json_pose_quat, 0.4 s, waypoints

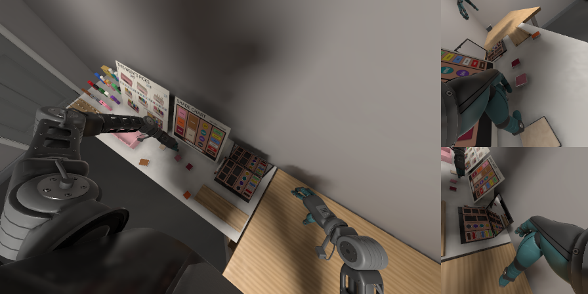R 379 -233 263, 0 1 -100, 70 71 1, 96, tips 15 -12 123, 21 106 124, 4 106 125, -13 107 122. L 303 473 22, 4 -1 -100, -10 100 -1, 29, tips 16 -16 107, 16 -78 108, 7 -43 74, -10 -40 66. Base. Head 35 69. Camera 206 32 897, 30 21 -93, 57 -82 0
{"right": {"position": [0.379, -0.233, 0.263], "rotation": [0.001, -0.381, -0.925, -0.005], "gripper": 0.096, "thumb": [0.015, -0.012, 0.123], "index": [0.021, 0.106, 0.124], "middle": [0.004, 0.106, 0.125], "ring": [-0.013, 0.107, 0.122]}, "left": {"position": [0.303, 0.473, 0.022], "rotation": [0.020, -0.049, 0.999, -0.004], "gripper": 0.029, "thumb": [0.016, -0.016, 0.107], "index": [0.016, -0.078, 0.108], "middle": [0.007, -0.043, 0.074], "ring": [-0.010, -0.040, 0.066]}, "base": [0.000, 0.000, 0.000], "head": [0.610, 1.201]}

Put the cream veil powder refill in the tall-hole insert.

{"right": {"position": [0.379, -0.233, 0.264]}, "left": {"position": [0.287, 0.539, 0.004], "rotation": [-0.002, -0.051, 0.999, -0.004], "gripper": 0.030, "thumb": [0.015, -0.015, 0.107]}}
